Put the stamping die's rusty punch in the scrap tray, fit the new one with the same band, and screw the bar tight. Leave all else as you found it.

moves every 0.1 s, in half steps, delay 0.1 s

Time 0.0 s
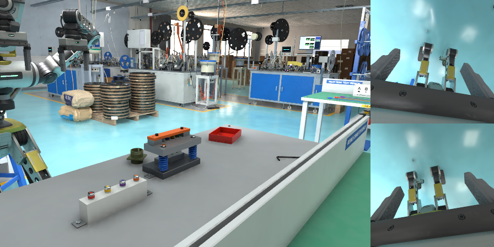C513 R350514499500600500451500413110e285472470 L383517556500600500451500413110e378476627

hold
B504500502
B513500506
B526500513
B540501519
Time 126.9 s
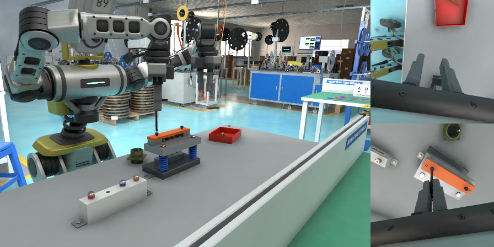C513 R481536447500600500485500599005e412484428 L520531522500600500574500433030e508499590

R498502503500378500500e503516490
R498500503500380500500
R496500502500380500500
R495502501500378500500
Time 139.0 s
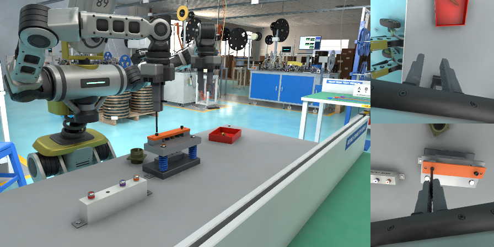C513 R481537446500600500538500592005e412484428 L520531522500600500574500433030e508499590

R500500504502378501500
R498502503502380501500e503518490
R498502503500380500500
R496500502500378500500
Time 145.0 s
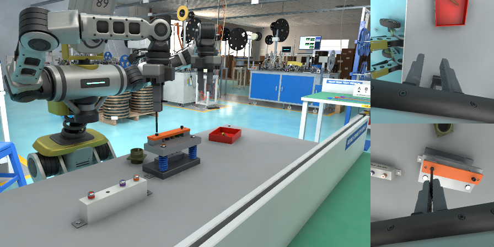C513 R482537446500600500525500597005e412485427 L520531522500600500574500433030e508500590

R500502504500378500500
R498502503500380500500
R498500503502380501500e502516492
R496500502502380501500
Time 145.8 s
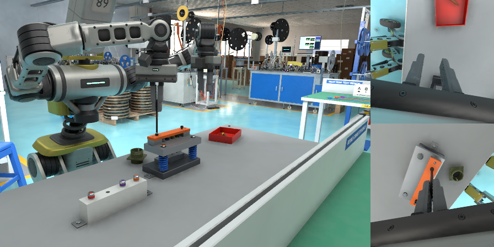C513 R481537448500600500400500494005e414494423 L520531522500600500574500433030e508500590

R497500498500380500500e500512493
R497500498500386500500
R498500499500428500500
R498502499500474500500
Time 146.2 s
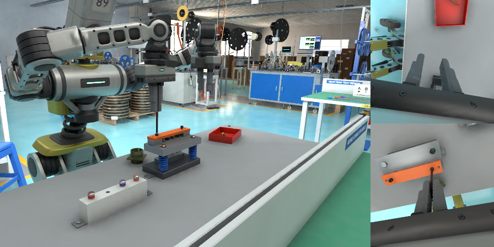C513 R480538448500600500437500422005e414497421 L520531522500600500574500433030e508499590

R500500500500496500500
hold
hold
R500504500
R500510500
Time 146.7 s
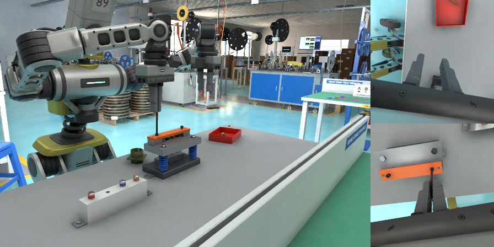C513 R480538447500600500441500420005e414498421 L520531522500600500574500433030e508499590

hold
R500504500
hold
hold
R502502501500546500500
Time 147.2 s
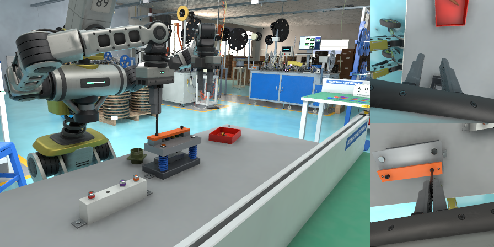C513 R480539447500600500440500420005e414498421 L520531522500600500574500433030e508499590

R503502502500594500500
R503502502500614500500e498480508
R504502500500616500500
R504502500500616500500
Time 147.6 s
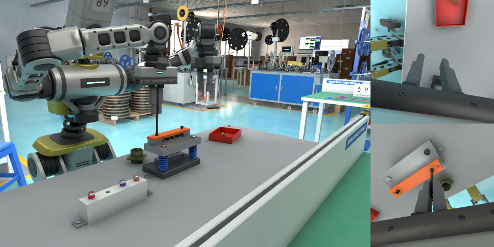C513 R480539448500600500408500462005e414496422 L520531522500600500574500433030e508499590

R504502500500618500500
R504502498500618500500
R504502498500616500500
R504502498500616500500e496478511
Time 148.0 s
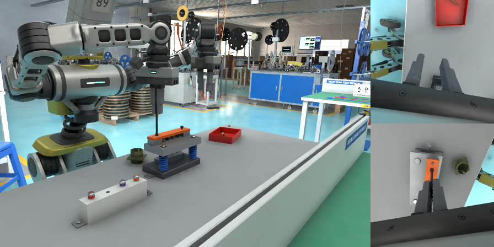C513 R481539448500600500411500545005e414493423 L520531522500600500574500433030e508499590

R502502497499616502500
R502502497497616501500
R500502496498616499500
R500502496500616500500
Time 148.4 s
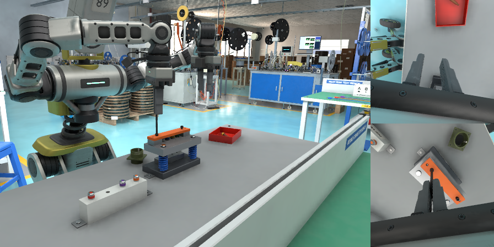C513 R482539447500600500475500597005e413488426 L520531522500600500574500433030e508500590

R499502495500618500500e493476512
R498502496500618500500
R497502498498614499500
R498502499499602502500
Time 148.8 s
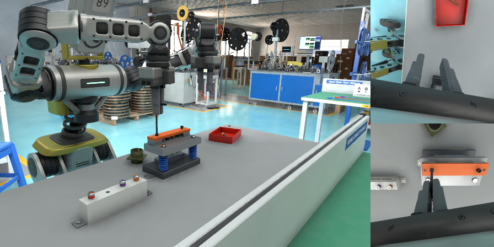C513 R481539446500600500557500582005e411484428 L520531522500600500574500433030e508499590

R498502499499590502500
R498502499500584500500
R498502499500578500500e495480516
R498502499500550500500
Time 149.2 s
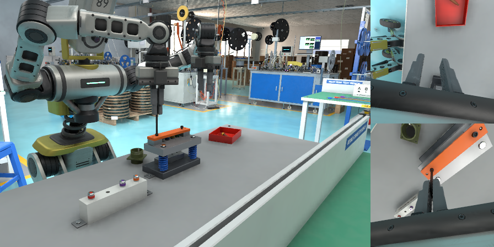C513 R481539446500600500594500534005e410480430 L520531522500600500574500433030e508499590

R500502500500520500500
hold
hold
R499502502500512500500
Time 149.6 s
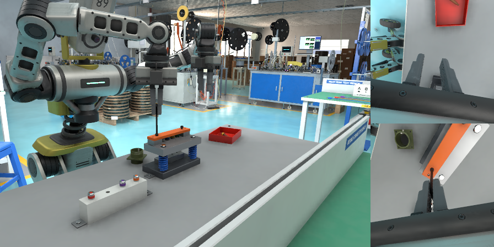C513 R481539446500600500600500506005e410478432 L520531522500600500574500433030e508500590

R499502502500520500500
R499502502500516500500
hold
hold
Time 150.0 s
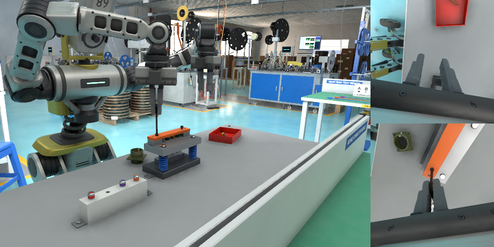C513 R480539446499600500600501497006e410478432 L520531522500600500574500433030e508499590

R502502501501478498500
R502500501501458498500
R502492501501466498500
R500484500500482500500
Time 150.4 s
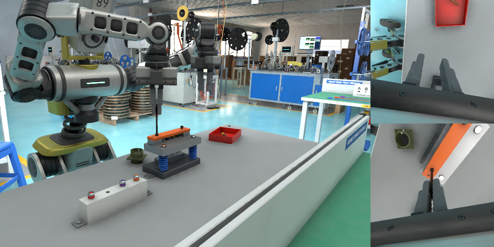C513 R481539446500600500599500511005e410479431 L520531522500600500574500433030e508500590

R500484500500480500500
R500490500500464500500
R501494498500436500500
R502492501500412500500
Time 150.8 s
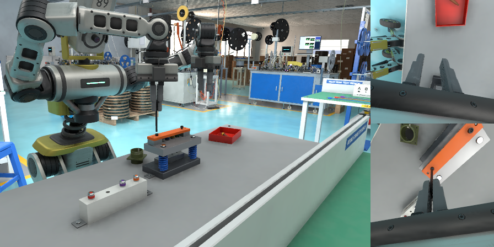C513 R481537446500600500595500530005e410479431 L520531522500600500574500433030e508500590

R500492500500398500500
R500492500500392500500
R502492504500388500500e507514492
R507492509500388500500e511514497
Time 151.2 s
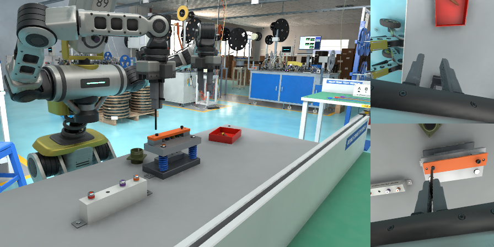C513 R481535446500600500553500585005e411483428 L520531522500600500574500433030e508499590

R512494514500388500500e517516503
R517496519500388500500
R517498522500388500500
R519496523500388500500
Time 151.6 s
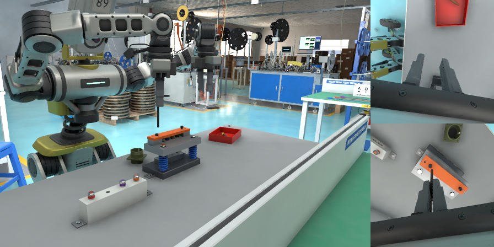C513 R483533449500600500474500596005e414487428 L520531522500600500574500433030e508500590

R519498523500388500500
R521498524500388500500
R520496526500388500500
R518496525500388500500e524508519
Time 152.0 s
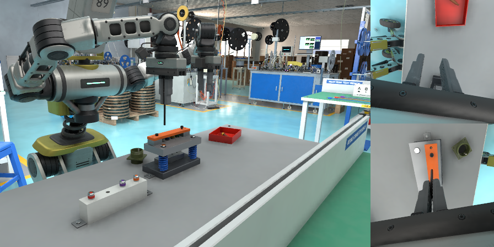C513 R487533453500600500411500546005e420491431 L520531522500600500574500433030e508500589

R519496523500388500500e520504521
R519498523500388500500
R521498524500388500500
R521498524500388500500
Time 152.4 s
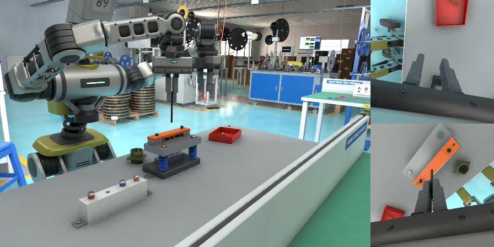C513 R491532458500600500403500477005e425493435 L520531522500600500574500433030e508499590

R518496525500388500500
R518496525500388500500
R519496523500392500500
R518498520500400500500
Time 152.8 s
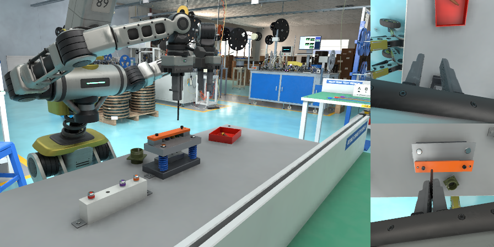C513 R495531464500600500460500408005e430495440 L520531522500600500574500433030e508499590

R514498515500422500500
R509498512500448500500
R504500505500474500500
hold
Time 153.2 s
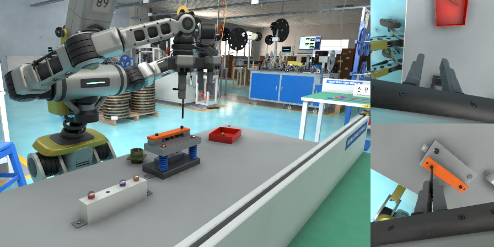C513 R498531467500600500516500401005e433496445 L520531522500600500574500433030e508499590

hold
hold
R497516501
R496530500
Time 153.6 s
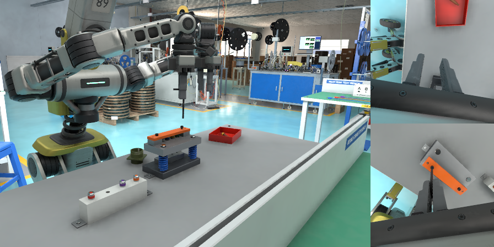C513 R499531467500600500520500402005e433497445 L520531522500600500574500433030e508499590

R496530500
R497518501
hold
R500502500
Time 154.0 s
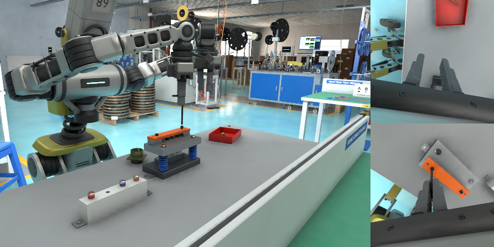C513 R498536467500600500520500402005e433499442 L520531522500600500574500433030e508499590

hold
hold
R500506500
R500512500
hold
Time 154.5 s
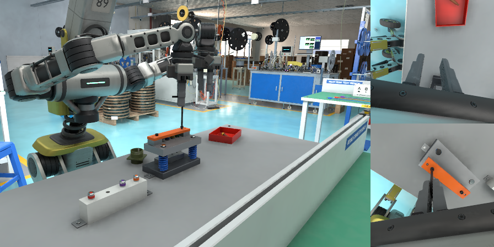C513 R498537467500600500520500402005e433499442 L520531522500600500574500433030e508499590

R500504500
hold
hold
R499502502500546500500
R501502503500594500500
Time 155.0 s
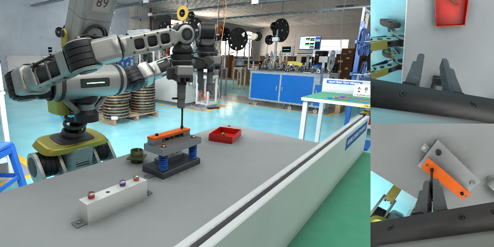C513 R498538467500600500520500402005e433500441 L520531522500600500574500433030e508499590

R502502504500616500500
R502502504500618500500
R502502504500618500500e497486505
R503502502500618500500
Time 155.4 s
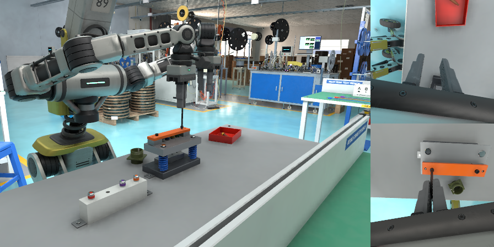C513 R498538468500600500456500410005e433499442 L520531522500600500574500433030e508499590

R503502502500618500500
R504502500500618500500
R504502500500618500500
R505502499500618500500
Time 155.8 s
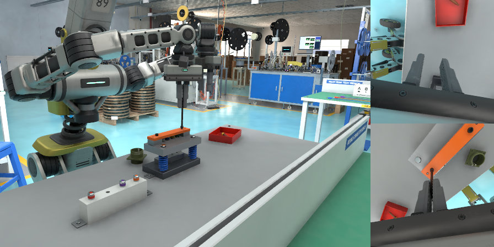C513 R499538468500600500401500485005e432496443 L520531522500600500574500433030e508499590

R504502498500618500500
R504502498500616500500
R502502497500616500500
R502502497500618500500e496484507
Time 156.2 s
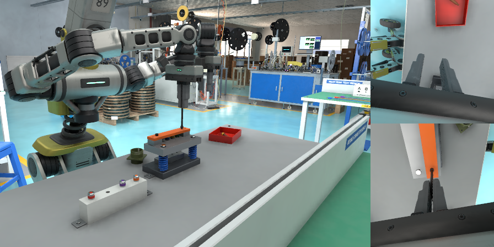C513 R499538468500600500418500557005e432495445 L520531522500600500574500433030e508499590

R502502497500618500500
R500502496499618502500
R500502496499618502500
R498502496499618502500
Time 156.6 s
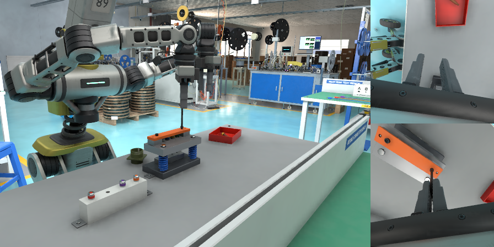C513 R500538467500600501500499600005e431492446 L520531522500600500574500433030e508500590

R498502496500618500500
R498502496500618500500
R497502498499618502500
R496502500499616502500e491478511
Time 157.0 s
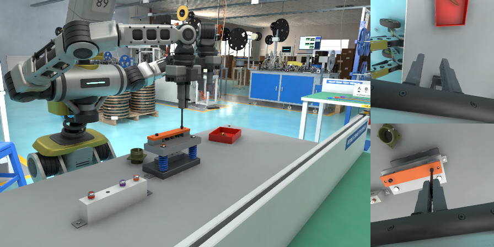C513 R499538467500600501576499565005e430489446 L520531522500600500574500433030e508499590

R496502500499616502500
R496502500500618500500
R495502501500618500500
R496502502499618502500
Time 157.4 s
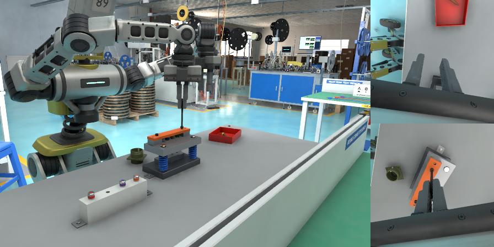C513 R499538466500600500599500484005e429485449 L520531522500600500574500433030e508499590

R498502503499618502500
R498500503500610500500 L500500500
R499492502500570500500
R499484502500518500500
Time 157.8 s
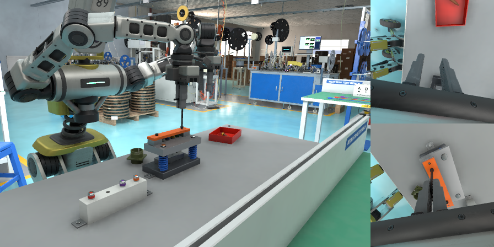C513 R498538467500600500554500416005e427481451 L520531522500600500574500433030e508499590

R501484498500454500500
R502492497500406500500
R502500497502384501500
R504502498500380500500
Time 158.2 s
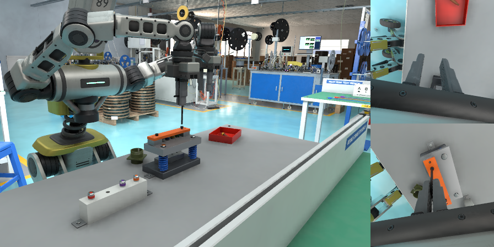C513 R498536467500600500572500431005e428482451 L520531522500600500574500433030e508499590

R504500498500380500500
R505500499500380500500
R504500500501380498500
R503502502501380498500
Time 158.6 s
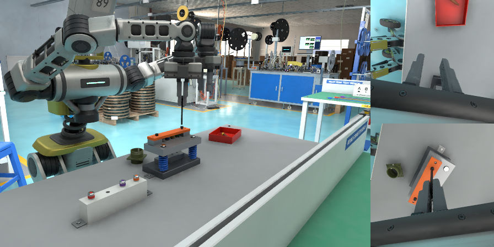C513 R499536466499600500600501500005e429486448 L520531522500600500574500433030e508499590

R503500502500378500500e505512499
R503502502500378500500
R502500504498378499500
R502500504500380500500
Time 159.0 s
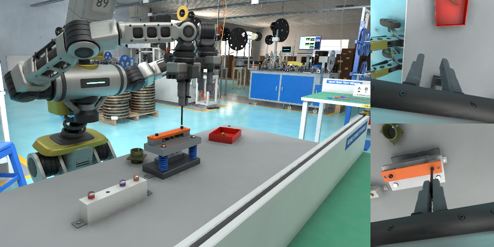C513 R500536467500600500554500584005e431489447 L520531522500600500574500433030e508499590

R500500504500380500500
R500502504500380500500
R498502503500378500500
R498502503500378500500
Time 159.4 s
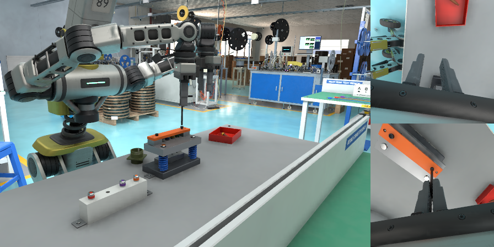C513 R500536468500600500470500595005e432492446 L520531522500600500574500433030e508499590

R498500503500380500500
R498500503502380501500
R496500502502378501500e500504496
R496502500500378500500
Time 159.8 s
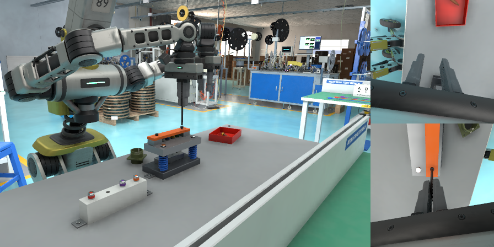C513 R499536468500600500407500537005e432495445 L520531522500600500574500433030e508499590

R496500500500380500500
R496502500500380500500
R497500498500380500500
R497500498500386500500
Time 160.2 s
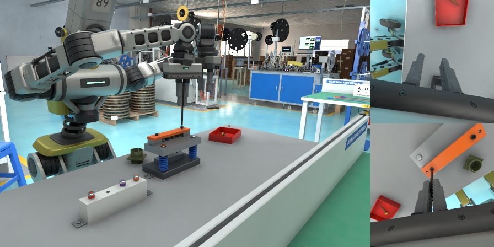C513 R498537468500600500413500451005e432496443 L520531522500600500574500433030e508499590

R498500499500428500500
R500500500500472500500
R500500500
hold
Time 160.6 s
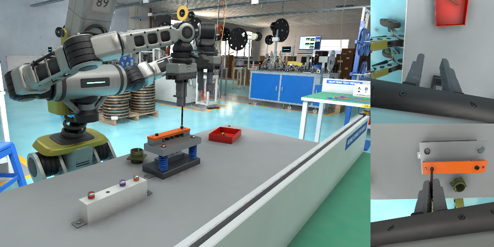C513 R498537468500600500451500413005e432498442 L520531522500600500574500433030e508499590

R500502500
R500506500
R500512500
hold
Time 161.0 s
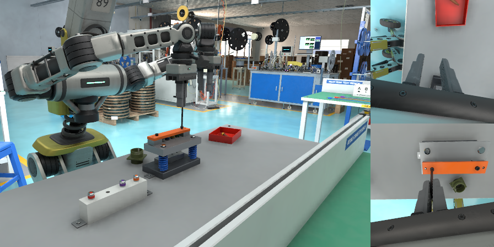C513 R498538468500600500451500413005e432498442 L520531522500600500574500433030e508499590

R500504500
R500502500
hold
R500502500500508500500
R502502501500548500500
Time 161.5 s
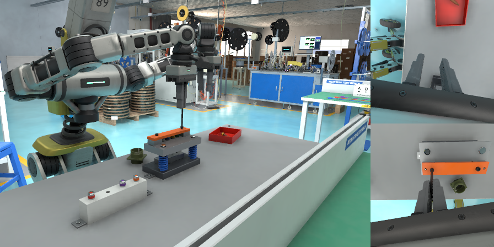C513 R498538468500600500450500413005e432499442 L520531522500600500574500433030e508499590

R503502502500594500500
R503502502500616500500
R504502500500620500500
R504502500500622500500
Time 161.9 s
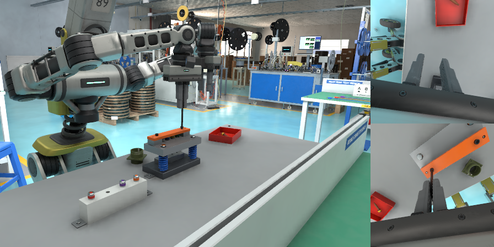C513 R498538468500600500407500462005e432498443 L520531522500600500574500433030e508499590

R504502500500622500500e498488508
R504502498500622500500
R504502498500620500500
R504502498500620500500
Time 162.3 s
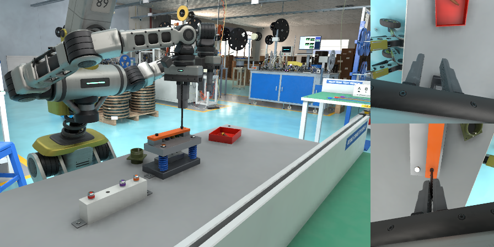C513 R499538468500600501412500548005e432495444 L520531522500600500574500433030e508500590

R502502497499622502500
R502502497499622502500
R500502496499620502500e493482508
R499502495500620500500
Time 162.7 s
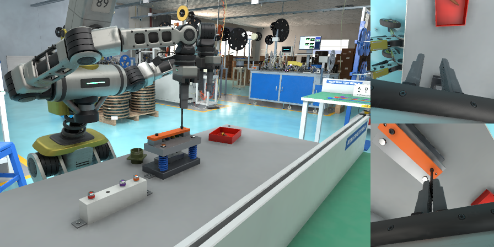C513 R500538468500600501482499598005e432494445 L520531522500600500574500433030e508499590

R499502495498620499500
R498502496499622502500
R498502496499622502500
R497502498499620502500
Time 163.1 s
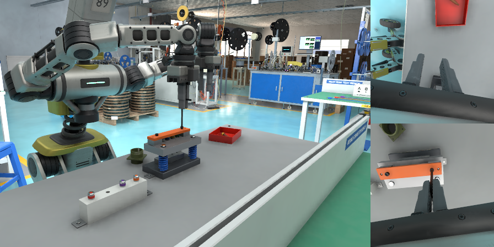C513 R499538467500600501565499576005e430490446 L520531522500600500574500433030e508499590

R497502498499620502500
R496502500499620502500
R496502500500620500500
R495502501500622500500
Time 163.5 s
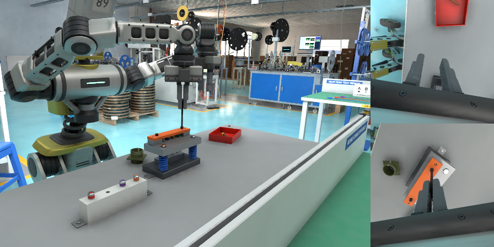C513 R499539466500600500600500510005e429487447 L520531522500600500574500433030e508499590

R496502502499622502500e493478519
R498502503499620502500
R498500503499612502500
R499492502500572500500
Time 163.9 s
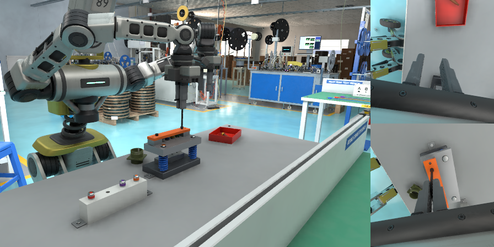C513 R498539467500600500563500422005e428482450 L520531522500600500574500433030e508499590

R499484502500520500500
R501484498500456500500
R502494497500406500500
R502500497500384500500
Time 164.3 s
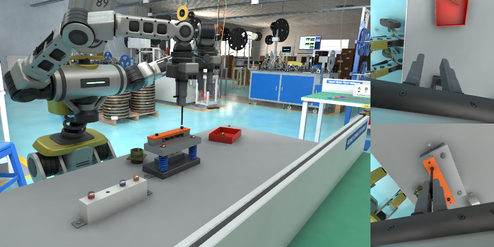C513 R498536467500600500564500423005e427481452 L520531522500600500574500433030e508499590

R504500498500380500500
R505500499500378500500
R505502499500378500500
R503502499500380500500
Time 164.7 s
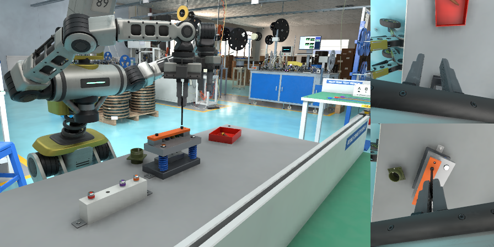C513 R499536466500600500600500501005e429485449 L520531522500600500574500433030e508499590

R502500501500380500500
R503500502501380498500
R505500503500380500500
R502500504500378500500e506510501
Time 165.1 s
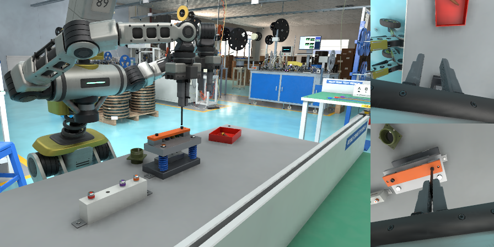C513 R499537467500600500563500578005e430489447 L520531522500600500574500433030e508499590

R501502505500378500500
R500502504500380500500
R500500504500380500500
R500500504500378500500
